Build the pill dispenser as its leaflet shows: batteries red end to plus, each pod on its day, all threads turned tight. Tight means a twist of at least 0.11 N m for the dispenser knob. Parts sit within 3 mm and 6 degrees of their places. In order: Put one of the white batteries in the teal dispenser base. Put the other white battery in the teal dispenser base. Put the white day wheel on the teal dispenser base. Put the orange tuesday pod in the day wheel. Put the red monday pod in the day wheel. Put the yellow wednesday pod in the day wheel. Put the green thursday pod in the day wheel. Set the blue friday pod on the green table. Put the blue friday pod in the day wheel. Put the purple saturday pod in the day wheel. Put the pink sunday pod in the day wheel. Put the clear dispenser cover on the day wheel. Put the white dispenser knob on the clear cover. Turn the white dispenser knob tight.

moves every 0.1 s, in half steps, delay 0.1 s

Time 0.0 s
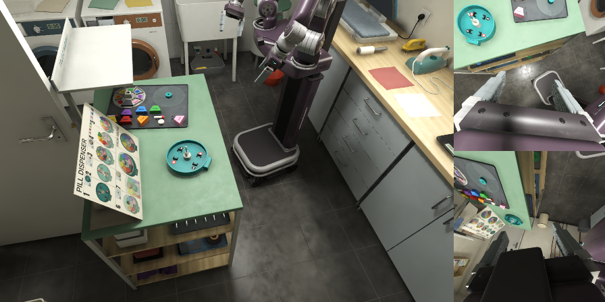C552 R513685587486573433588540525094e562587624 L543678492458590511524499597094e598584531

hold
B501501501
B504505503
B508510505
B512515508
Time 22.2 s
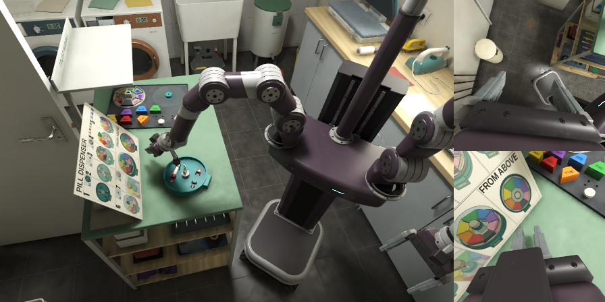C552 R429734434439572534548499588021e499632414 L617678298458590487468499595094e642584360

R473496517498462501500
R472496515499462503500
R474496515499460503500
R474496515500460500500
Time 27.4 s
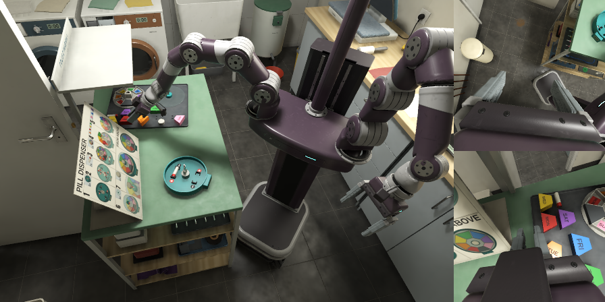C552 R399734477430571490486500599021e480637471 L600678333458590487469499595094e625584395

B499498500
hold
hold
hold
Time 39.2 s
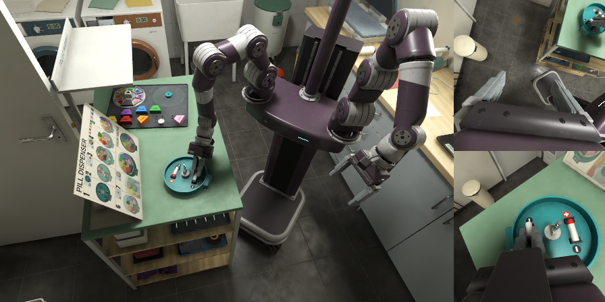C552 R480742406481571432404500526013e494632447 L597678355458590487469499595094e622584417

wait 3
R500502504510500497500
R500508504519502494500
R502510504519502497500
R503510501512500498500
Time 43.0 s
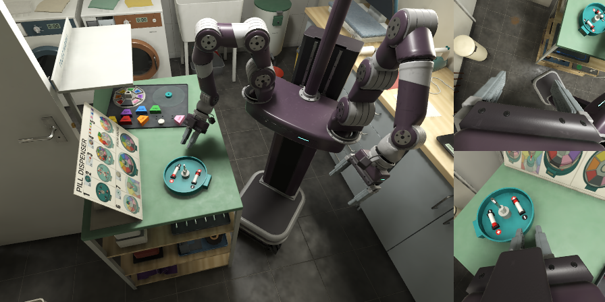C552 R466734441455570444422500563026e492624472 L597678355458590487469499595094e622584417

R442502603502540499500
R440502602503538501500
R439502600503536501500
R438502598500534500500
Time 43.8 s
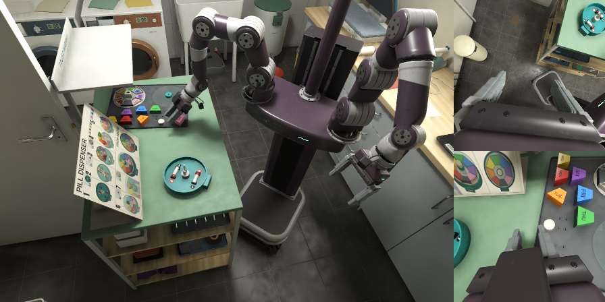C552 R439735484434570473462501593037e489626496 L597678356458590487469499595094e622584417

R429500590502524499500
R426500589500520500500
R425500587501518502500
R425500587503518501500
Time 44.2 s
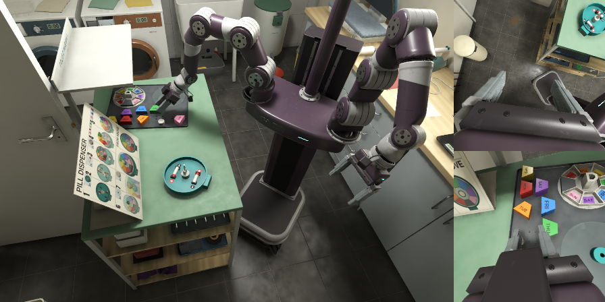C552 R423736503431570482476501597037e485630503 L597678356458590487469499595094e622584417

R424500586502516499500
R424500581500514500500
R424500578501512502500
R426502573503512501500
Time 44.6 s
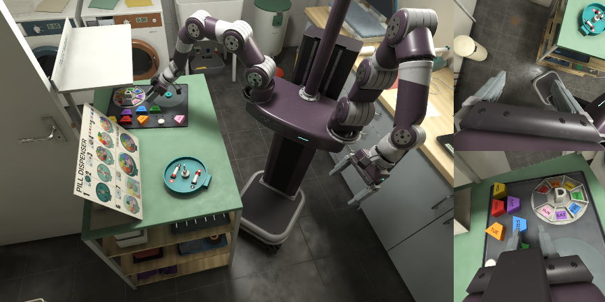C552 R407737520430570489485501599037e480636509 L597678356458590487469499595094e622584417

R429504569502510499500
R433506565500508500500
R438508557501508502500
R454510541
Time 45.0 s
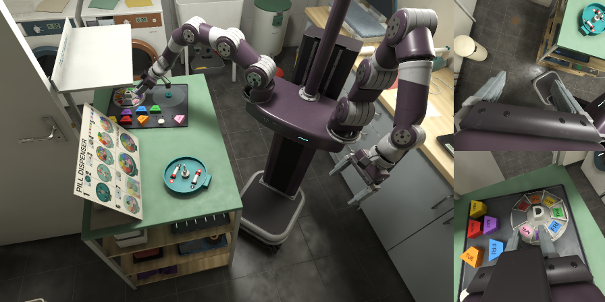C552 R395738532430571492490501599037e476643513 L597678356458590487469499595094e622584417

R472512524
R489506513501502502500
R496502505
R500498500
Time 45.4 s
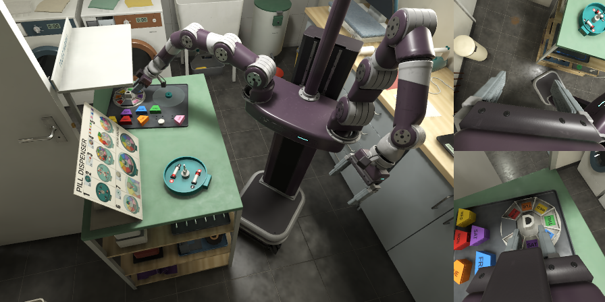C552 R389740537429570494492500600037e474651515 L597678356458590487469499595094e622584417

hold
hold
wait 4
R504496498
hold
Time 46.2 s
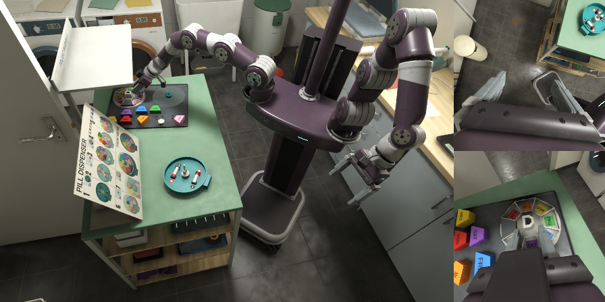C552 R389740536429570494492500600037e474651515 L597678356458590487469499595094e622584417

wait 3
R502498499
hold
hold
R494498497
R483500498
R468504495
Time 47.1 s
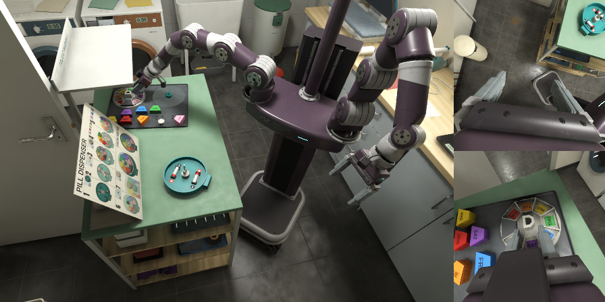C552 R389740536429570494492500600037e474651515 L597678356458590487469499595094e622584417

R456508495
R459518495
R470526499
R483526498501498502500
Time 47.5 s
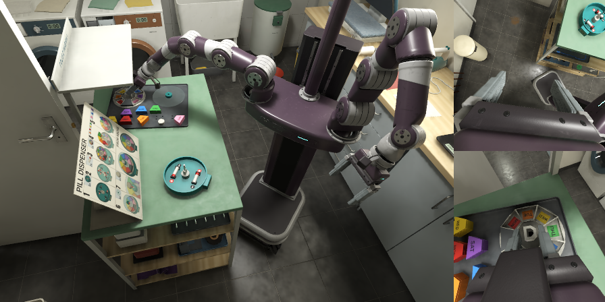C552 R381743536429571494492500600037e471660513 L597678356458590487469499595094e622584417

R495520498
R502510499
hold
hold
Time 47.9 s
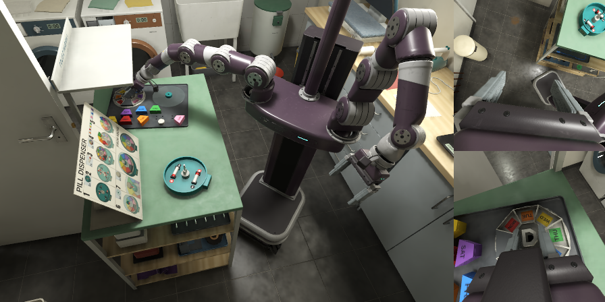C552 R378747535429570493491500600037e471667513 L597678356458590487469499595094e622584417

hold
R503498501500500500463
hold
hold
hold
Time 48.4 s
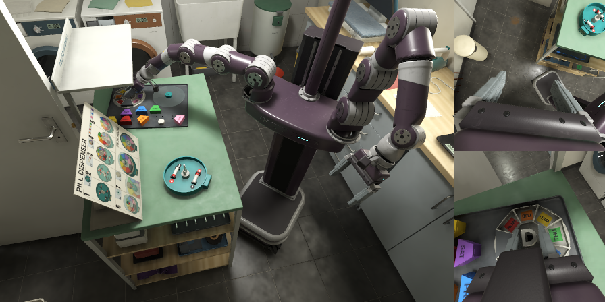C552 R379748535429570494491500600037e471667513 L597678356458590487469499595094e622584417

hold
hold
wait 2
R502484499
R504468495
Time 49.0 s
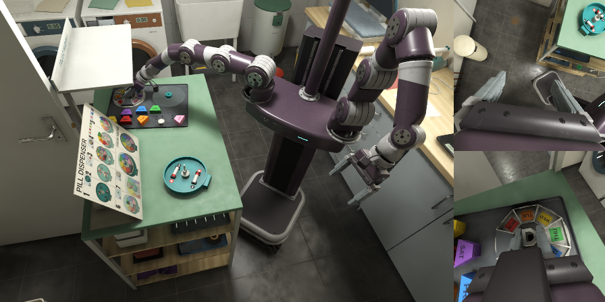C552 R378747535429570494491500600028e471667513 L597678356458590487469499595094e622584417

R514452481500498500500
R529448461500494500500
R541454443500492500500
R553466427500488500500
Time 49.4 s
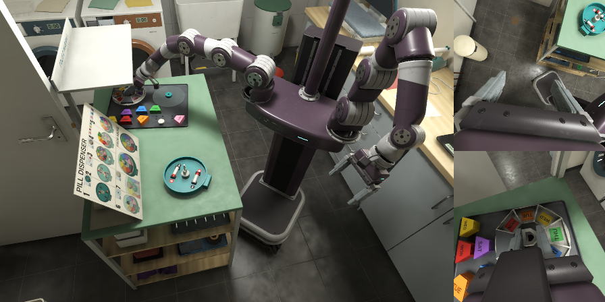C552 R382739531429570492489500599029e471655512 L597678356458590487469499595094e622584417

R559474417499486498500
R564476412499484498500
R566478409499482498500
R568480403500480500500
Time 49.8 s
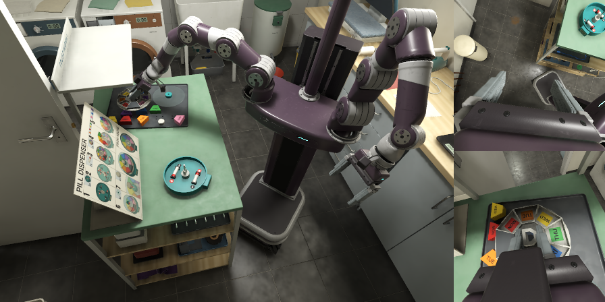C552 R394733514430570486480499598028e474640506 L597678356458590487469499595094e622584417

R569480402500480500500
R569480402499480498500
R569482402497478499500
R569482402498476501500
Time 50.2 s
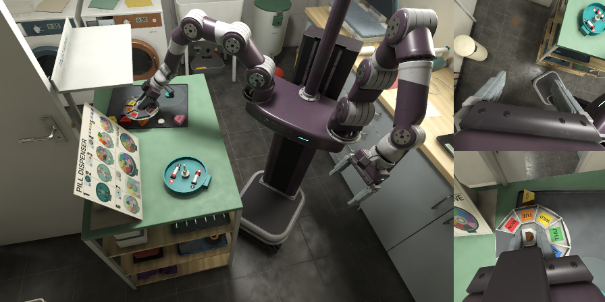C552 R407730494433571477467499594028e479629498 L597678355458590487469499595094e622584417

R568480403500474500500
R569480402499474498500
R569482402499472498500
R569480402498472501500
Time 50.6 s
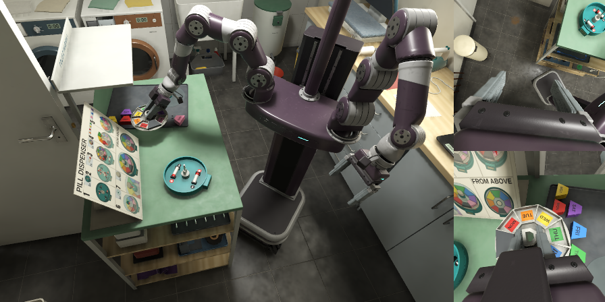C552 R421726474438571466451499587028e483622489 L597678356458590487469499595094e622584417

R569480402498470501500
R569480402498468501500
R569482402499468498500
R570482404499466498500
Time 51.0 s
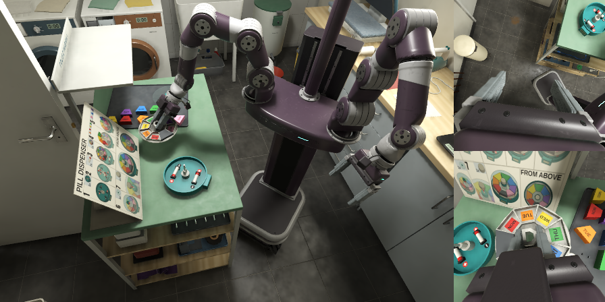C552 R437722451448571453432499573028e489615478 L597678355458590487469499595094e622584417

R570480404497466499500
R570480404498464501500
R569482405498464501500
R568482408497464499500
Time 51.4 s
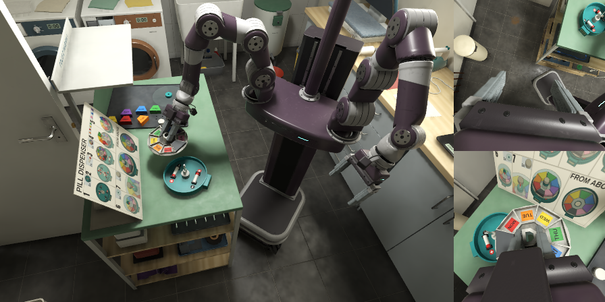C552 R449719433459571443418499557028e493612471 L597678355458590487469499595094e622584417

R565484411499466498500
R563490415500466500500
R558500422498468501500
R549510432497472499500
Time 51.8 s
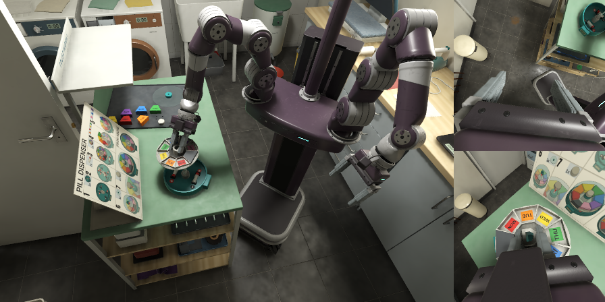C552 R462717415474571435407499536028e497609461 L597678355458590487469499595094e622584417

R533520457
R515524482499492498500
R505516497
hold
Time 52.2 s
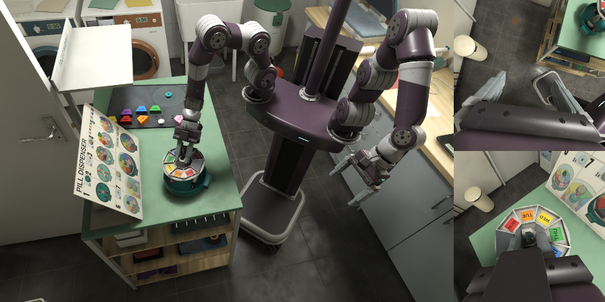C552 R467722407482571432404500526028e495614455 L597678355458590487469499595094e622584417

hold
R501498502
hold
hold
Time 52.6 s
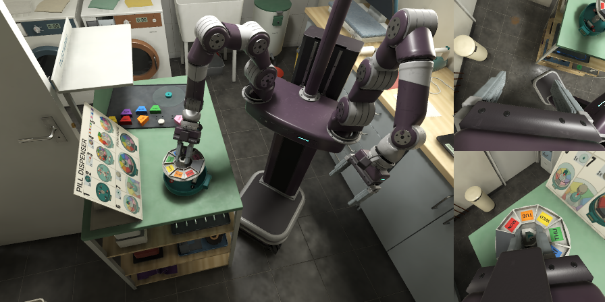C552 R467722407481571432404500526028e495614455 L597678355458590487469499595094e622584417

hold
hold
hold
R502498504
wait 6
R501504502498502501500
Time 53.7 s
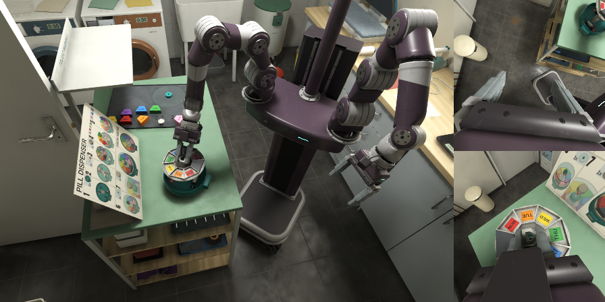C552 R467722408481571432404500526028e495614455 L597678355458590487469499595094e622584417

R503512501496504502500
R504524503
R504536503498502501500
R501542502
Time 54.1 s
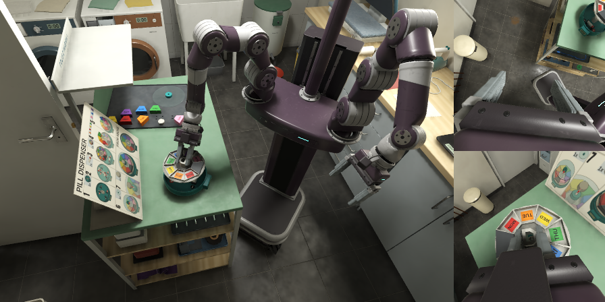C552 R467726408480570431404500528028e494617454 L597678355458590487469499595094e622584417

R501538502
R501528502
R501516502
R503512501
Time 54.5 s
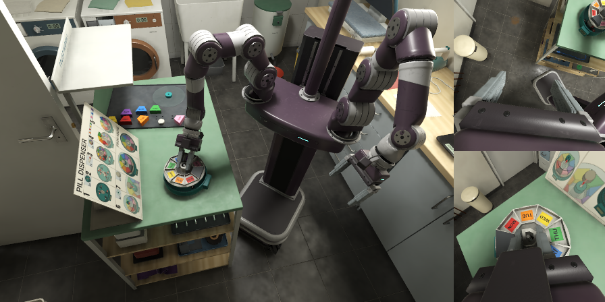C552 R467734407479570431404500528028e490624453 L597678355458590487469499595094e622584417

R504512503
R501516502
R501518502
R501516502
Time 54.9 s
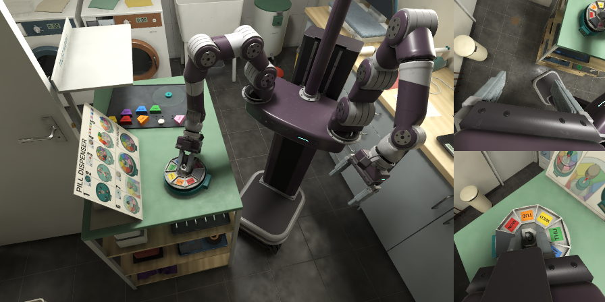C552 R467737408479570431404500528028e488627452 L597678355458590487469499595094e622584417

R501510502
R501504502
hold
hold
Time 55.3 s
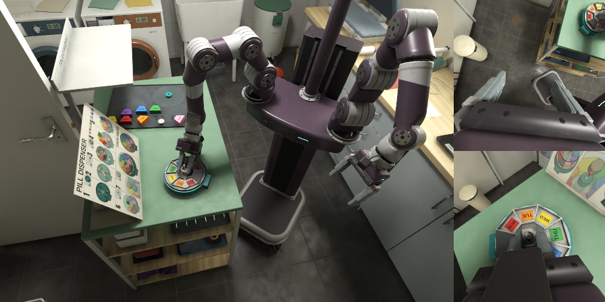C552 R467739408479570431404500528028e487630451 L597678355458590487469499595094e622584417

R501498502500500500510
R501498502500500500508
hold
hold
hold
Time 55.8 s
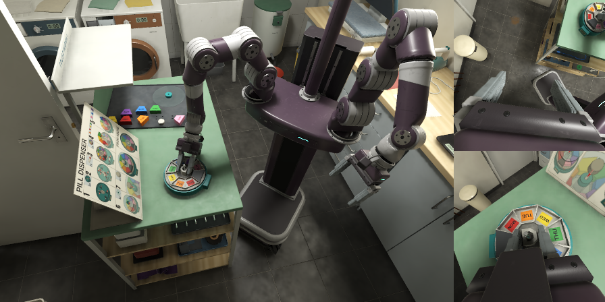C552 R467739408479570431404500528036e487630451 L597678355458590487469499595094e622584417

hold
R501486502
R501470502
R503452501
R500440504
R490442519
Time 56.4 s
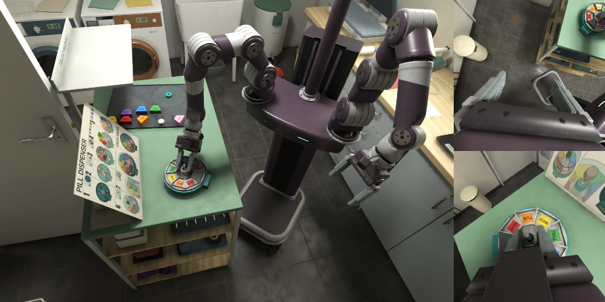C552 R467734408479570431404500529036e490625452 L597678355458590487469499595094e622584417

R476454536500504500500
R464474554500506500500
R452488570500508500500
R446500580500508500500
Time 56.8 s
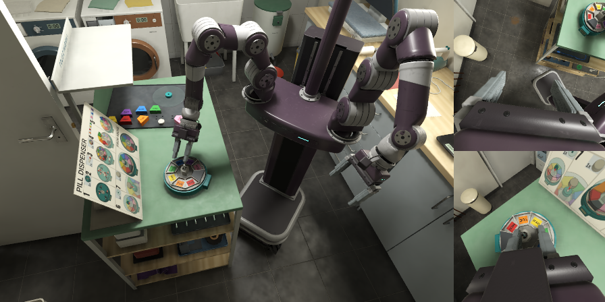C552 R463724414477570432405499531036e492617460 L597678355458590487469499595094e622584417

R443506584500510500500
R443510587500510500500
R440512590500510500500
R439514593502510499500
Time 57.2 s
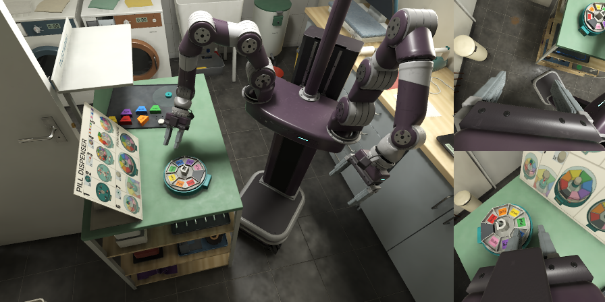C552 R451725432474570433407500537036e486618472 L597678355458590487469499595094e622584417

R439514593502510499516
R439514593503510501500
R437514592501508502500
R437514592501506502500
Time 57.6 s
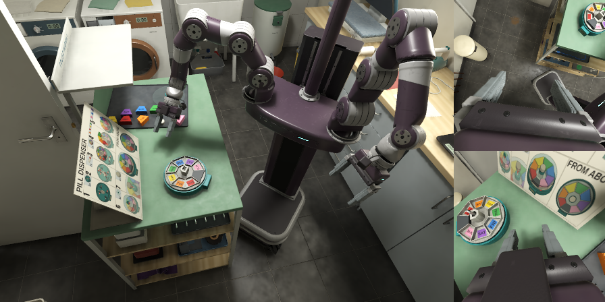C552 R437729453469570436410500543052e479624488 L597678355458590487469499595094e622584417

R439514593502506499500
R441514592
R442514589
R443516584
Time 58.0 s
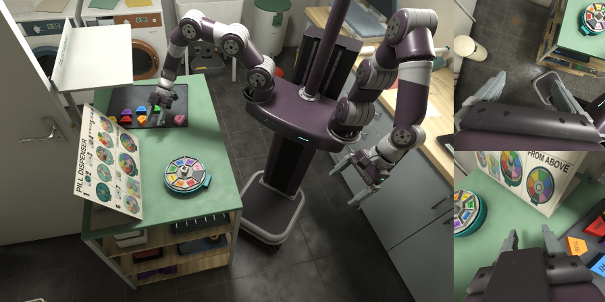C552 R426732470468570436411501545052e476630497 L597678356458590487469499595094e622584417

R446516580
R450518575
R457520567
R469520547
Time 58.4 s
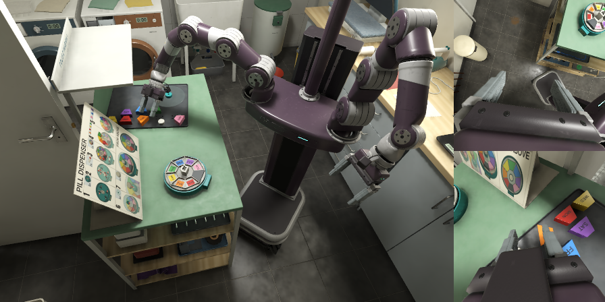C552 R414735487468570436411501545052e474641507 L597678356458590487469499595094e622584417

R481516527
R492510511
hold
R500498500
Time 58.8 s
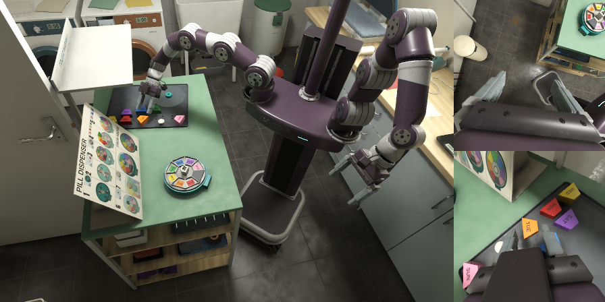C552 R410739495468570436411500546052e472649510 L597678356458590487469499595094e622584417

hold
hold
hold
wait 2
R503498496
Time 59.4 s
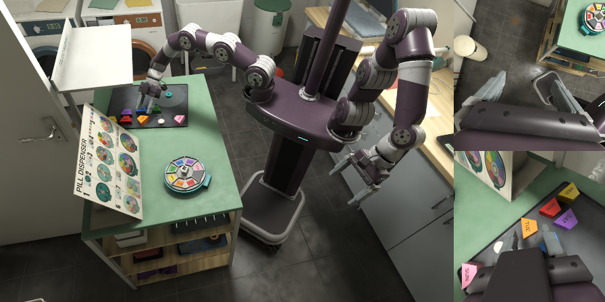C552 R410739495467570437411500546052e472649510 L597678356458590487469499595094e622584417

hold
hold
R502496499
hold
hold
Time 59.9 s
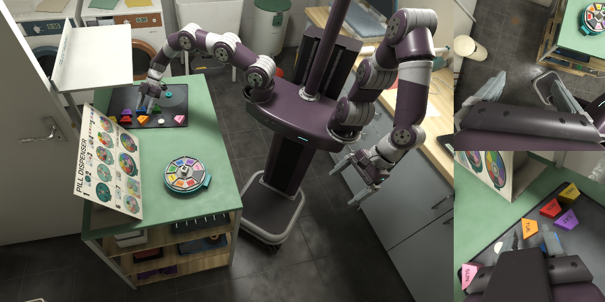C552 R410739494467570437411500546052e472649510 L597678356458590487469499595094e622584417

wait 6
R499500494
R495502487
R489506476503500501500
R485510469
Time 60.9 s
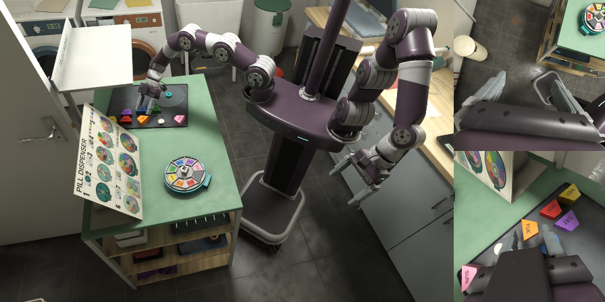C552 R409739493467570437411500546052e472649509 L597678356458590487469499595094e622584417

R487522473
R493530483
R499528494
R501518497
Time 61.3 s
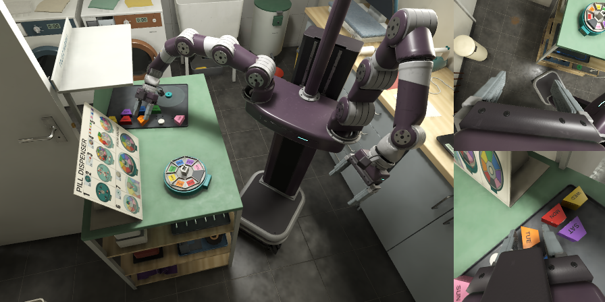C552 R406744488467571438411500546052e470653506 L597678355458590487469499595094e622584417

R502506499
hold
hold
hold
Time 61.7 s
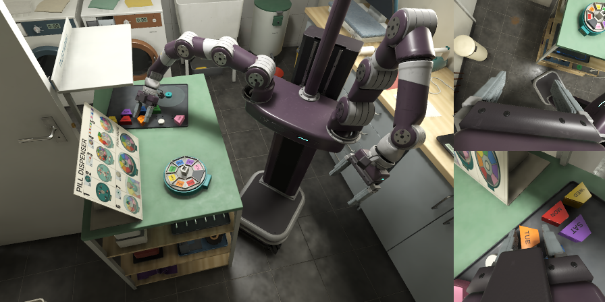C552 R406747488467571438411499546052e469655506 L597678356458590487469499595094e622584417

R503498501500500500460
R503498501500500500460
R502498499500500500463
hold
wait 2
